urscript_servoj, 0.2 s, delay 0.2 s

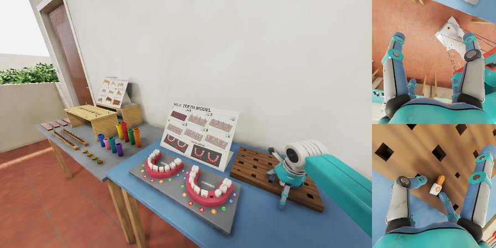R joints -8 8 27 100 -1 -77 123, 295 -554 841, 20 -35 -92, -86 -51 0, 38, tips 0 -27 123, 93 0 111, 0 24 123, -93 0 112. L joints 101 39 -52 94 -71 113 -7, 391 90 1364, 0 0 -100, 0 -100 0, 126, tips 0 73 123, 73 0 123, 0 -73 123, -73 0 123. Torso joints 619. Base. Head -29 23. Camera 157 -44 1250, 81 -44 -39, -48 -88 0
servoj([-0.1481, 0.1453, 0.4761, 1.7540, -0.0257, -1.3401, 2.1450]) # right
rq_move(178) # right
set_thumb([0.000, -0.027, 0.123]) # right
set_index([0.093, 0.000, 0.111]) # right
set_middle([0.000, 0.024, 0.123]) # right
set_ring([-0.093, 0.000, 0.112]) # right
servoj([1.7567, 0.6859, -0.9161, 1.6391, -1.2384, 1.9700, -0.1299]) # left
rq_move(0) # left
set_thumb([0.000, 0.073, 0.123]) # left
set_index([0.073, 0.000, 0.123]) # left
set_middle([0.000, -0.073, 0.123]) # left
set_ring([-0.073, 0.000, 0.123]) # left
set_torso([0.619])
set_base([0.000, 0.000, 0.0000])
set_head([-0.4982, 0.4013])

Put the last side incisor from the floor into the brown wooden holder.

servoj([-0.1601, 0.1554, 0.4727, 1.7569, -0.0012, -1.3302, 2.1159]) # right
rq_move(188) # right
set_thumb([0.000, -0.024, 0.123]) # right
set_index([0.096, 0.000, 0.108]) # right
set_ring([-0.096, 0.000, 0.108]) # right
